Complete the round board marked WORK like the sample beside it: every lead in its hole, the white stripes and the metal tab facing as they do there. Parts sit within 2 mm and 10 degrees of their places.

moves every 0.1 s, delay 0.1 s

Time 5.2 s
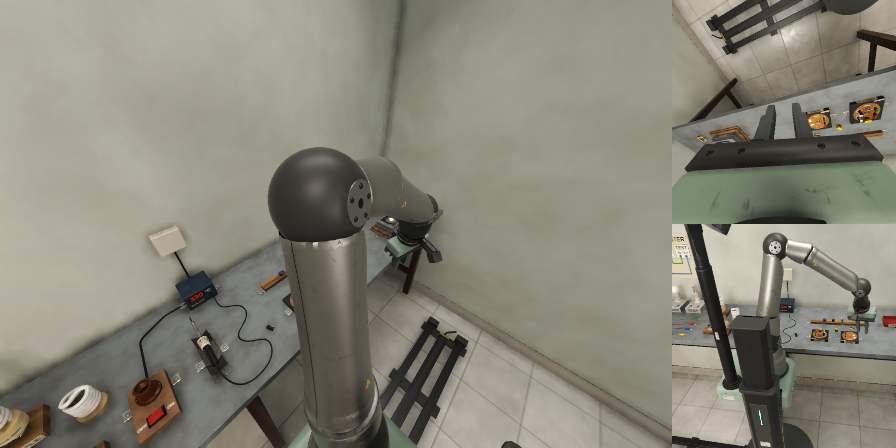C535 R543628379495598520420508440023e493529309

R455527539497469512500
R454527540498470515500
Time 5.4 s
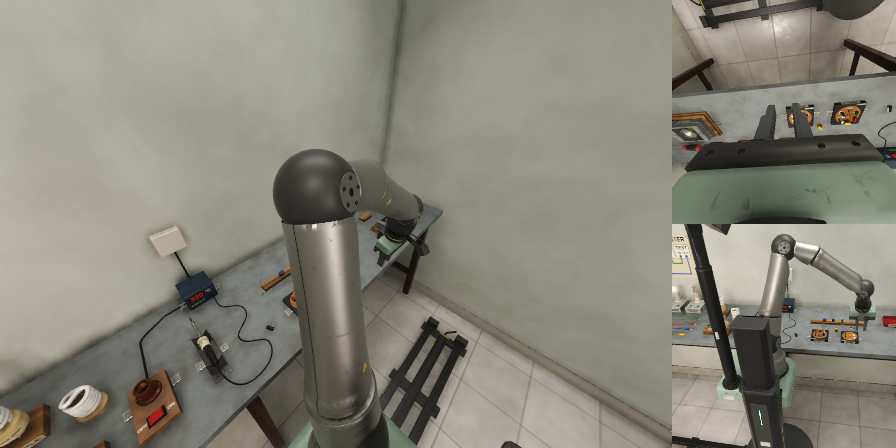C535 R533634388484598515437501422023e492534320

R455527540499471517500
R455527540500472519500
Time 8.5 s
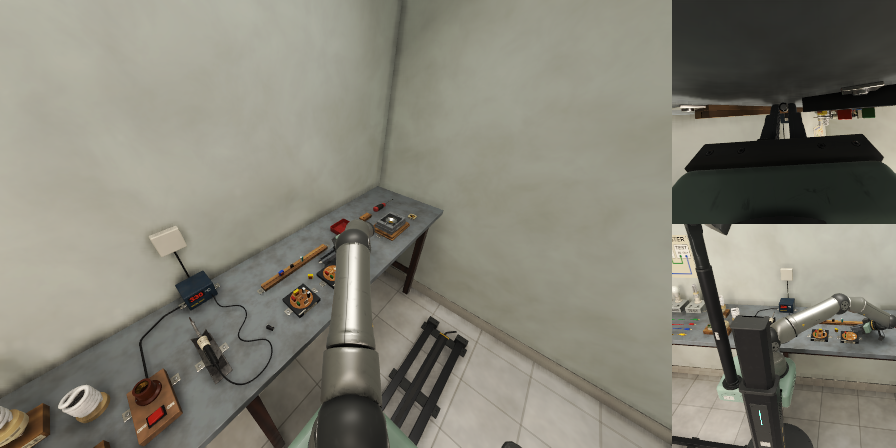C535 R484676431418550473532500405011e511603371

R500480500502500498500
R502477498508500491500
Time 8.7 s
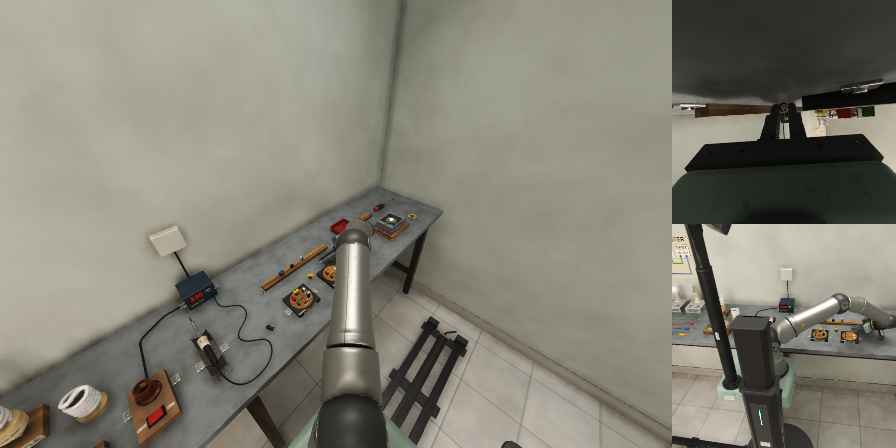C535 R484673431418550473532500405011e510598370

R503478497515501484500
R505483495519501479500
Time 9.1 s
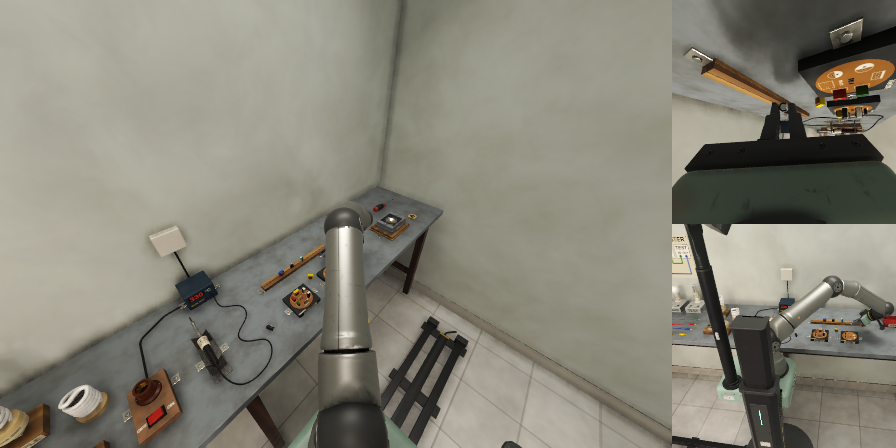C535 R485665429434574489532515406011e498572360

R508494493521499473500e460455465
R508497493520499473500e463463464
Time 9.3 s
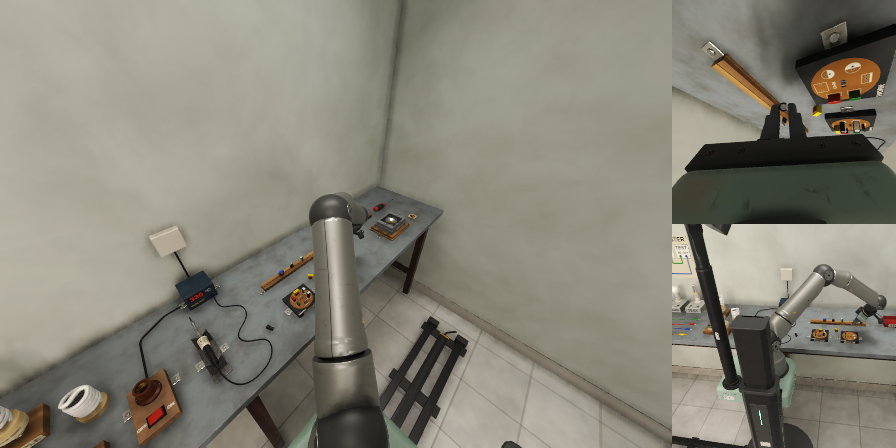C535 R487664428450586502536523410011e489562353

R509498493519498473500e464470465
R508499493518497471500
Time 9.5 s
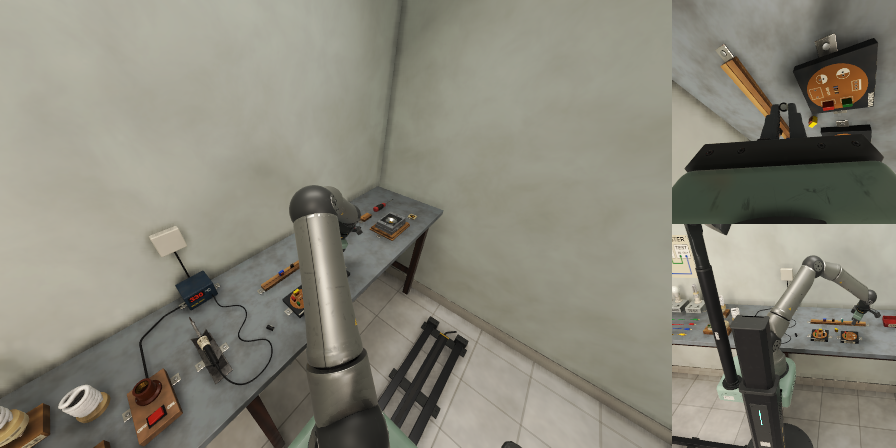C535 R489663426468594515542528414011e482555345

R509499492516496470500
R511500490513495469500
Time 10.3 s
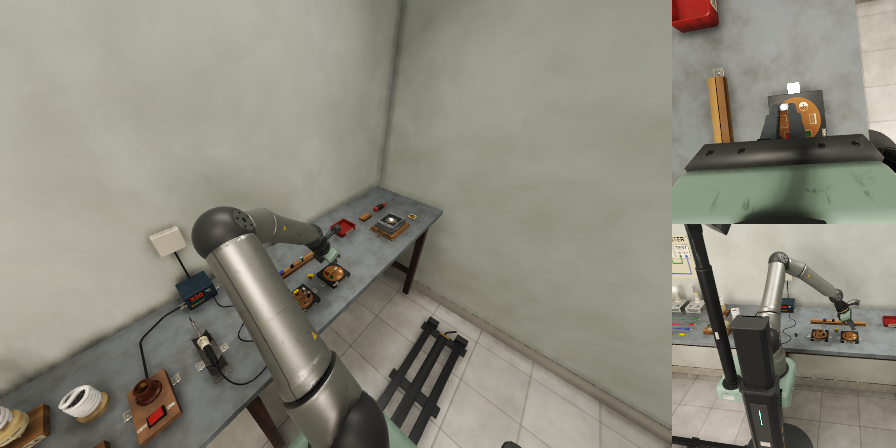C535 R498667418534587536571502429011e448563331

hold
hold
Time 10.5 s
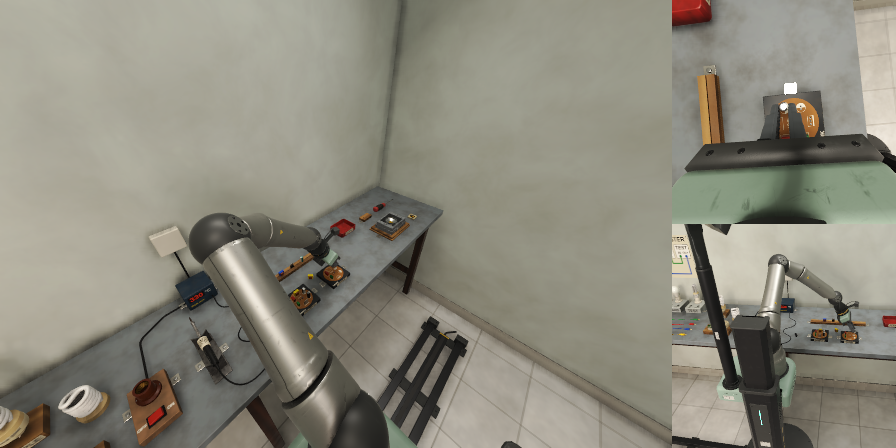C535 R498668418535587536571500429011e447564331

hold
hold
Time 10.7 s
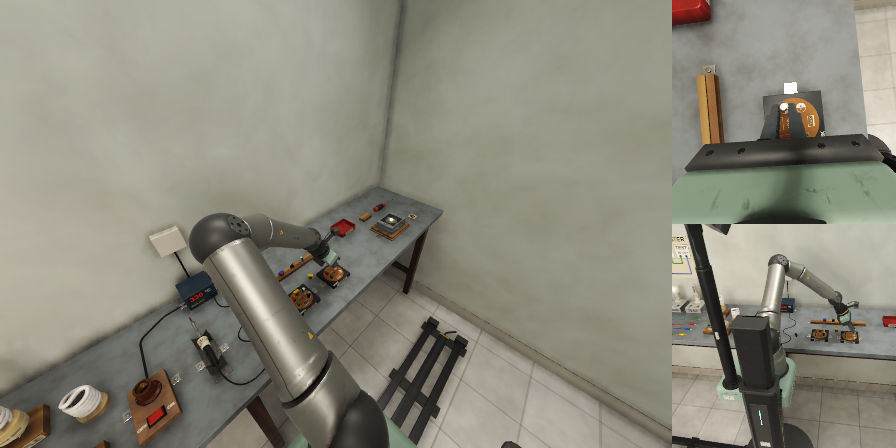C535 R498668418535587535571500429011e447564331

hold
R499503500500509500500
R499505499499516500500
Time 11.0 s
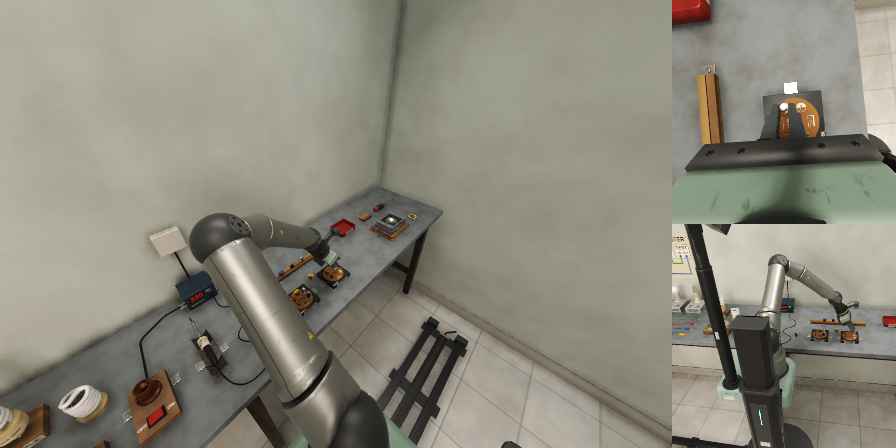C535 R498669418536587535569501428011e445566331

R498504500499512500500
hold
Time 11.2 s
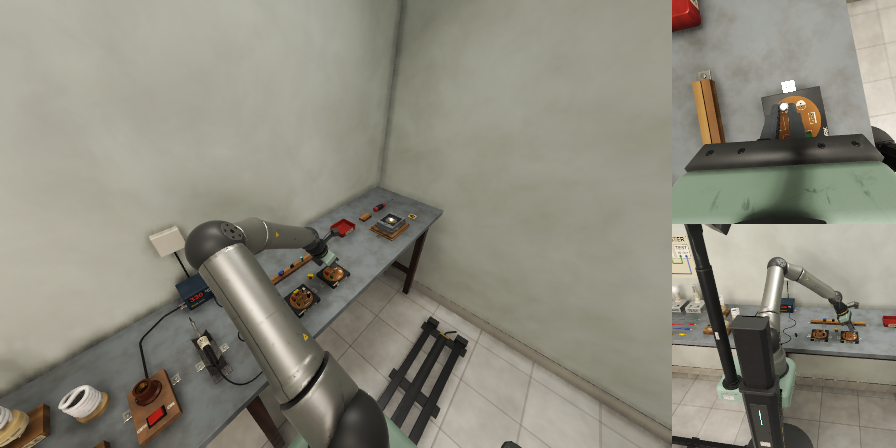C535 R498670418540587529560500420011e442571331

hold
hold
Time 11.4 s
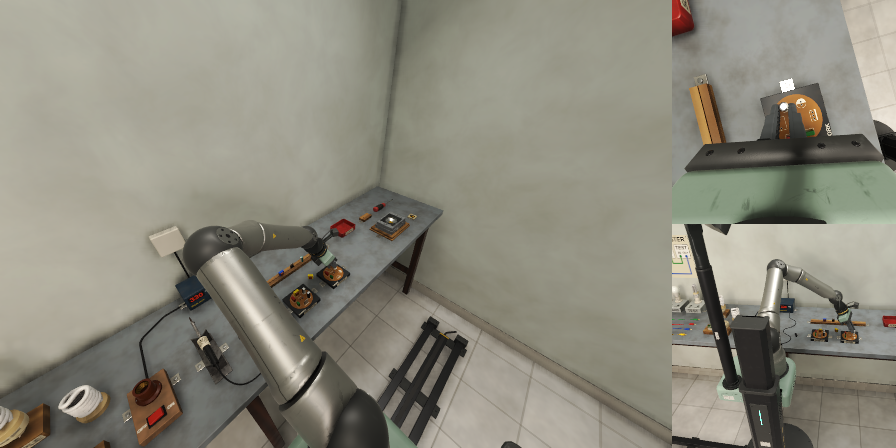C535 R497670418540587529558500419011e441571331

R501502500
R501504500
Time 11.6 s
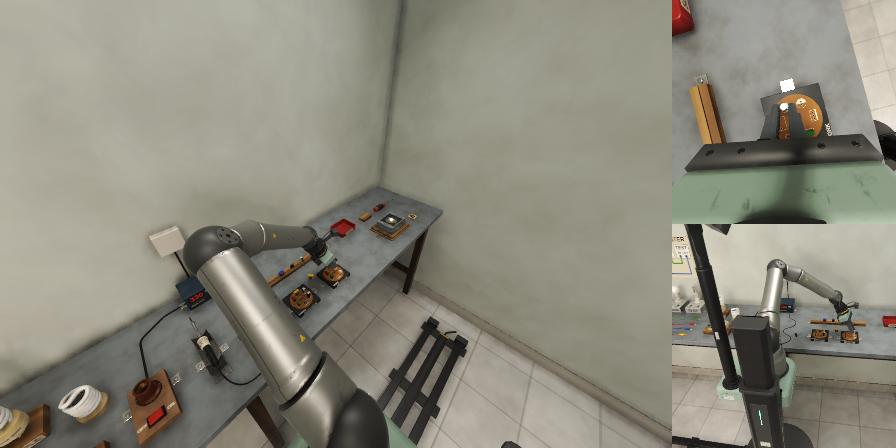C535 R497670418540587529558500419011e442571332

R500505500
R500506499
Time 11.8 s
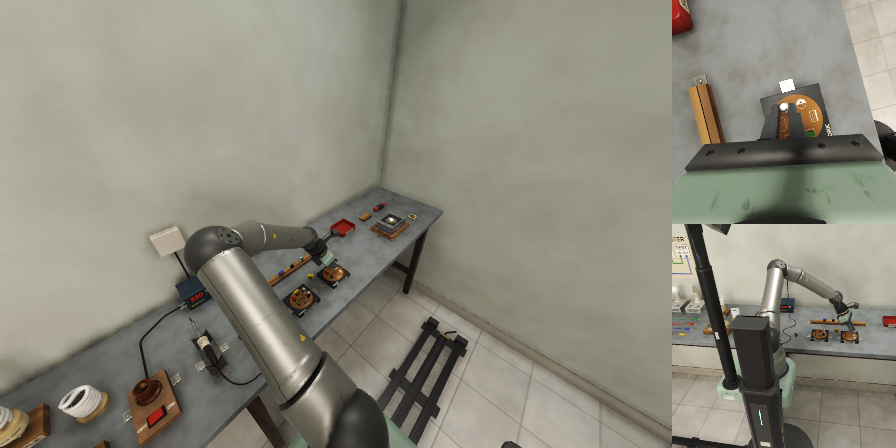C535 R498670418540587529558500419011e441571332

hold
hold
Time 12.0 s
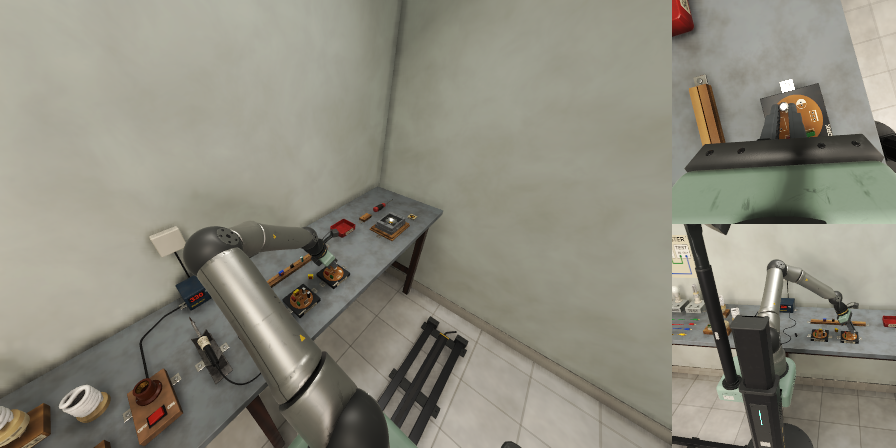C535 R498671418540587530558500419011e441572332

R500502499
R500499499
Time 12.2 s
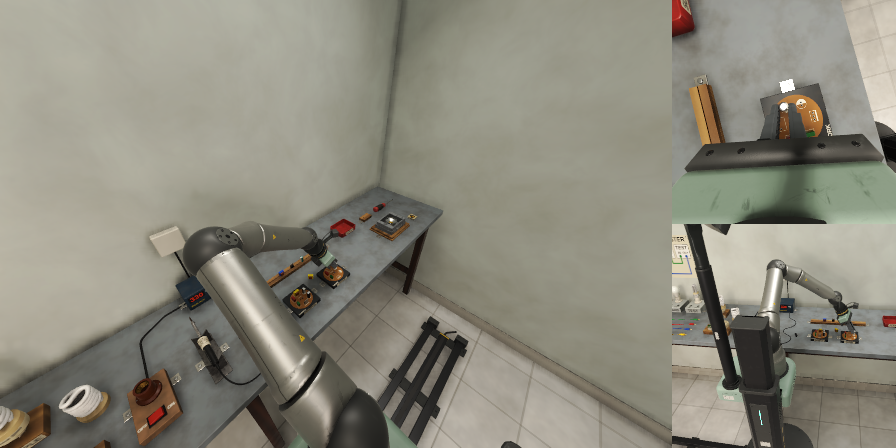C535 R498671418540587529558500419011e441571332

R500496500500501501500
R500497500500502500500
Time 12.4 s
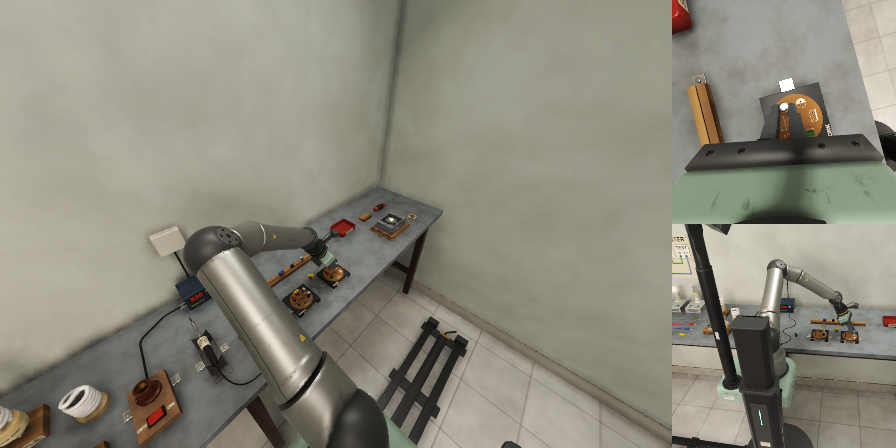C535 R498670418540587529558500419011e442571332

hold
hold
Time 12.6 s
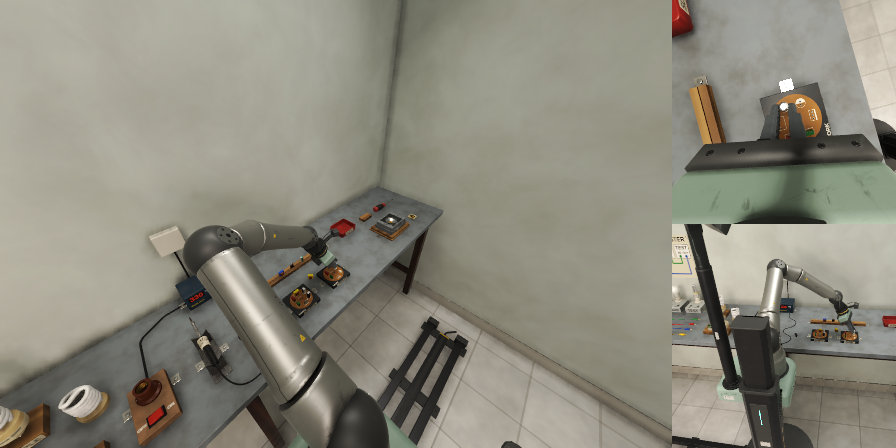C535 R498670418540587528557500418011e441571331

hold
R500502500
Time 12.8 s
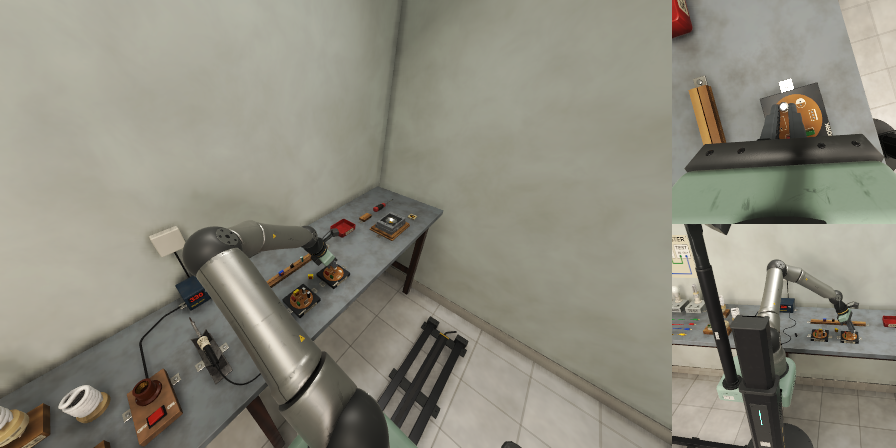C535 R498670418540587528557500418011e441571332

R500504500
R500505500
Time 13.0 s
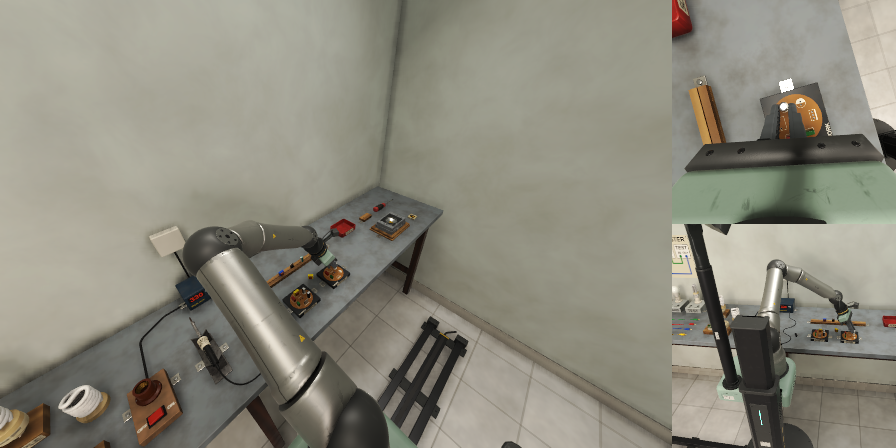C535 R498670418540587528557500418011e441572332

R500505500
hold
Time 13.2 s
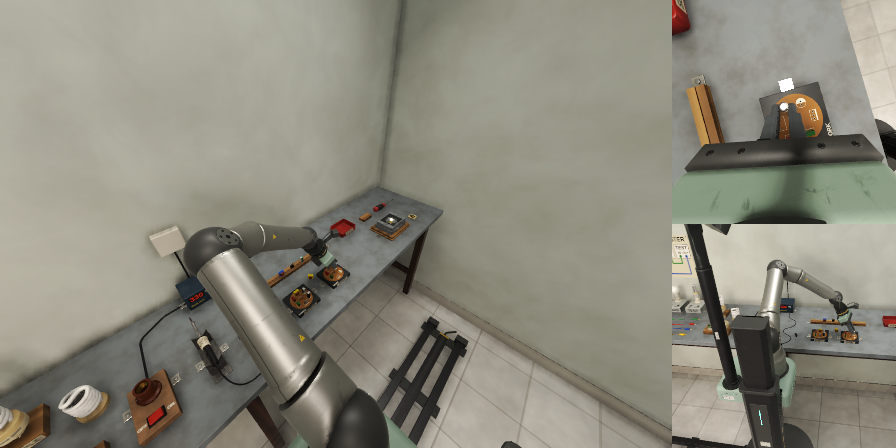C535 R497672418540587528557500418011e441572332

hold
hold
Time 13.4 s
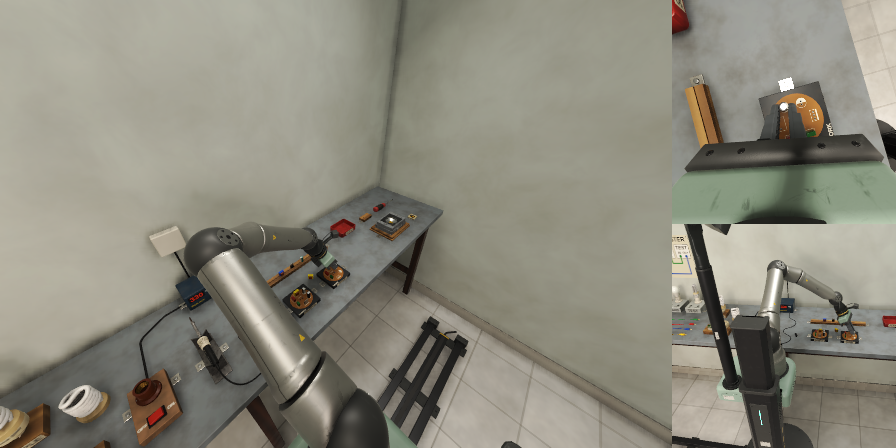C535 R498672418540587528557500418011e441572332

hold
R500501500500500501512
hold
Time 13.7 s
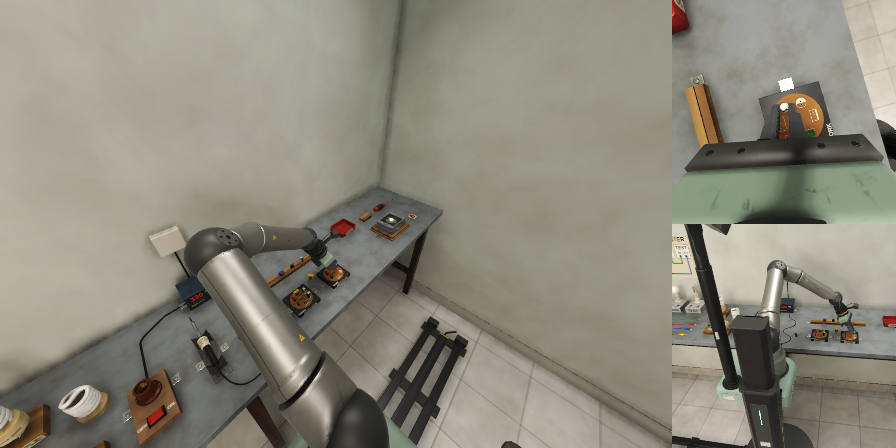C535 R497672418540587528557500418024e441572332

R500500500
hold
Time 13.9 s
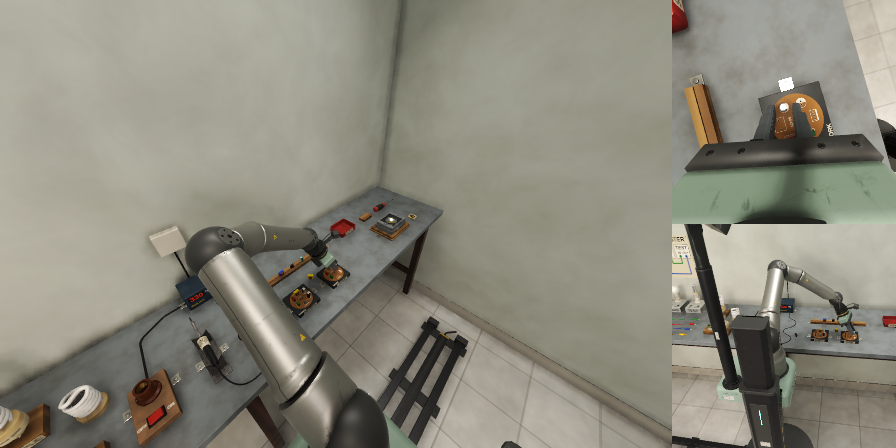C535 R497672418540587528557500418023e441572332

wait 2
R498491498500498500500
R495482494498494501500
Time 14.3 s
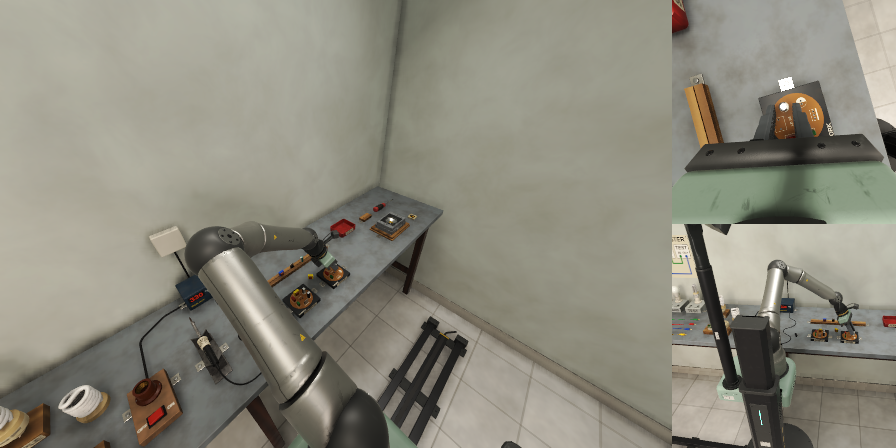C535 R497672418540587528557500418023e442571331

R488482485495486502500
R481487477492478503500
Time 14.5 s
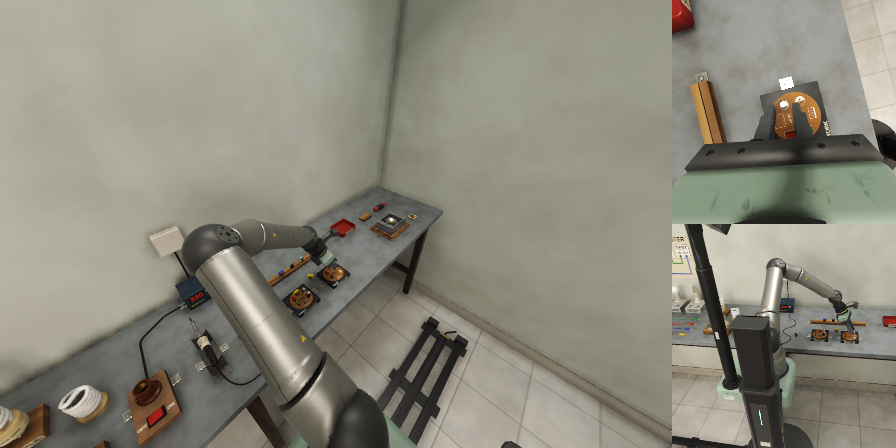C535 R496667416537588529563499422023e445564328

R475491470490473502500
R472494467488470500500e519468478
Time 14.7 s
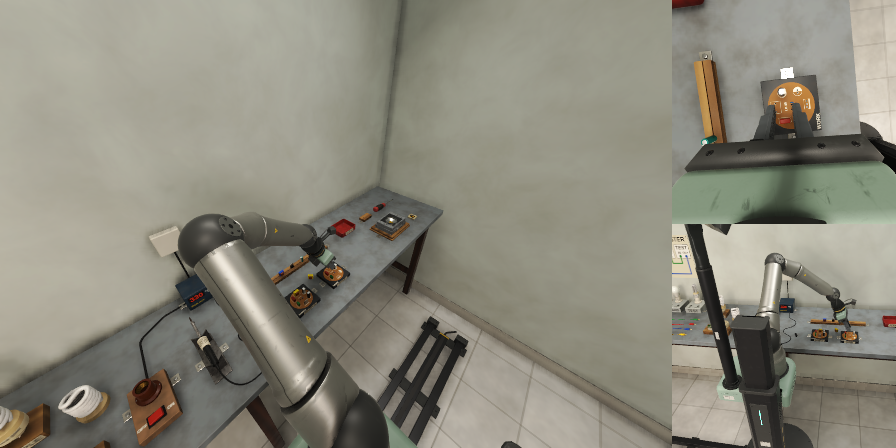C535 R491664410529591529576496435023e450555324

R471497465487468497500e513476478
R472498465487468495500e507482479
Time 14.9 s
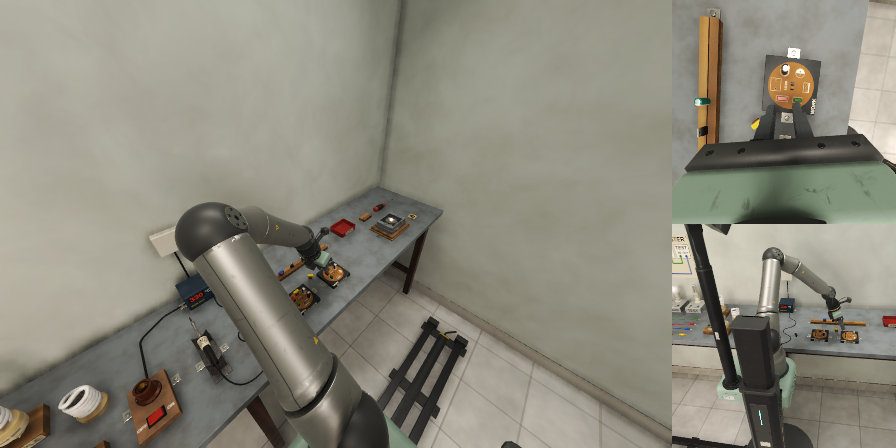C535 R484663402523593527589490456023e453549318

R472499466486470493500e500489481
R473500468485471490500
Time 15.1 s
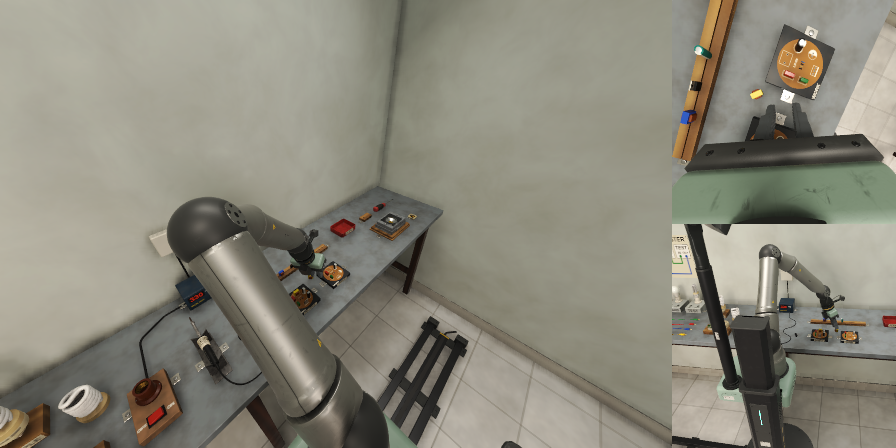C535 R478663395521595523597483481023e453546314

R474500469484472489500
R475500469483474488500
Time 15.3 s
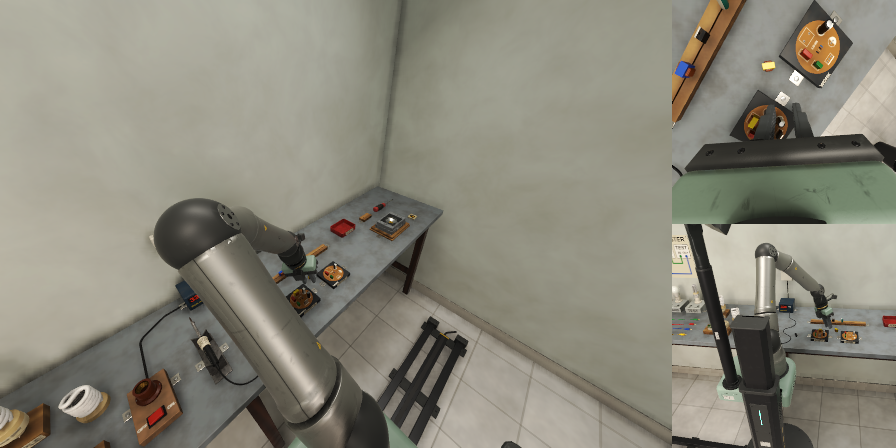C535 R472663388525595517596474505023e451546310

R476500471481475486500
R476501472480476485500
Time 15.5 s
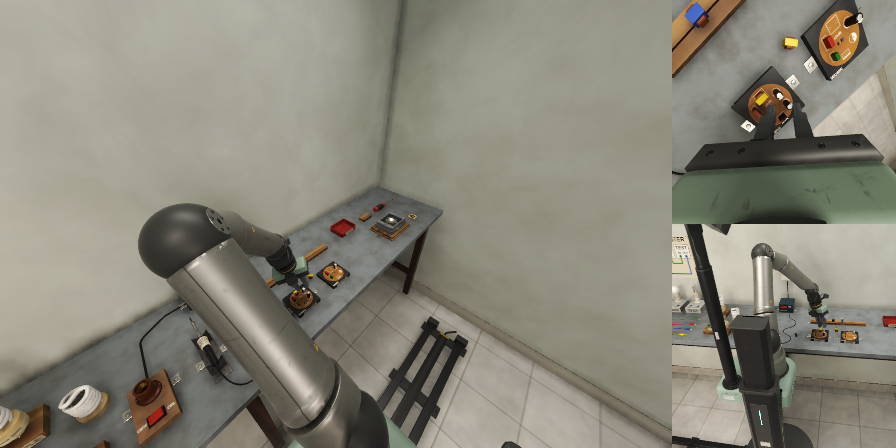C535 R466663381531595510590467528023e448547308

R477501473479478486500
R478501474477480485500
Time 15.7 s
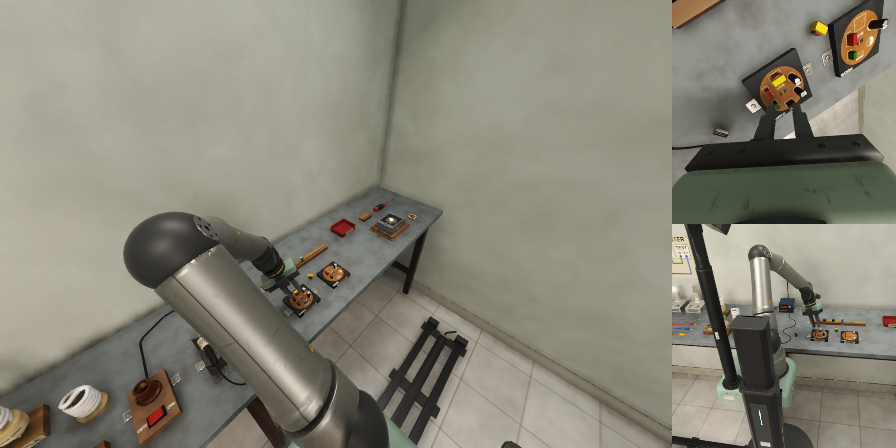C535 R461663375541591502579464549023e444550307

R479501475476482484500
R480502475475483484500
